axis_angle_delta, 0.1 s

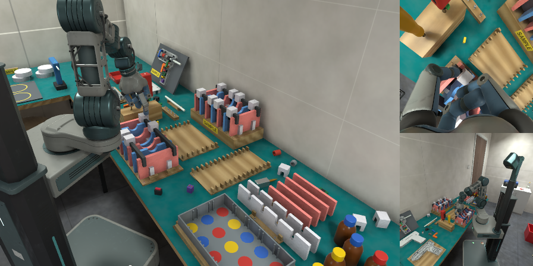R 357 -104 149, 19 -12 -97, -51 -86 1, 48, tips 0 -33 158, -14 0 132, 0 35 159, 23 0 97. Base. Camera -512 -785 699, 77 37 -53, 44 -90 1

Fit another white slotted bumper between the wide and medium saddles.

position: 0.5 0.1 4.8; rotation: -0.13 -0.54 -0.83 1.8; gripper: 4.3; thumb: 0.0 0.2 0.0; index: -0.2 0.0 -0.2; middle: 0.0 -0.4 -0.1; ring: 0.1 0.0 0.1
base: 0.0 0.0 0.0
